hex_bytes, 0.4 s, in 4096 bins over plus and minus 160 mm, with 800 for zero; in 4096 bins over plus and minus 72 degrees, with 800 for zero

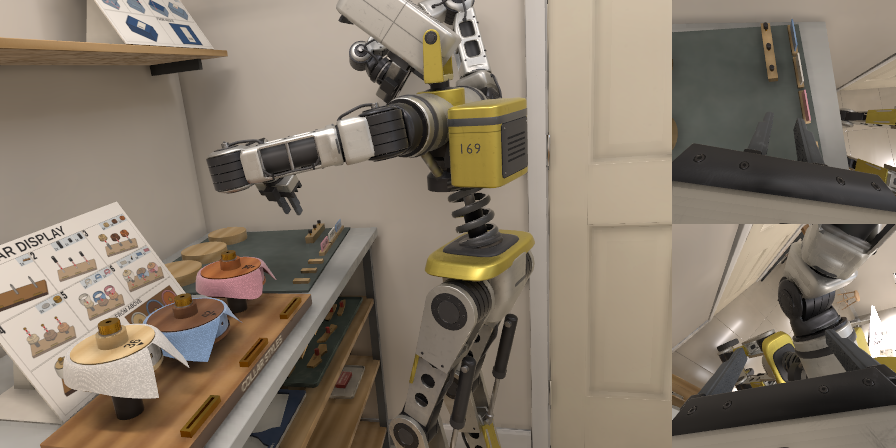R 221 74 1394, 72 64 -27, 41 -70 -58, 110. L -156 322 1411, 25 85 47, 85 4 -53, 30. Base. Camera 467, -3 26 97, 99 11 0

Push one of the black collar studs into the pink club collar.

800800800800800800000B76684B1B85F88F761BA5800800800
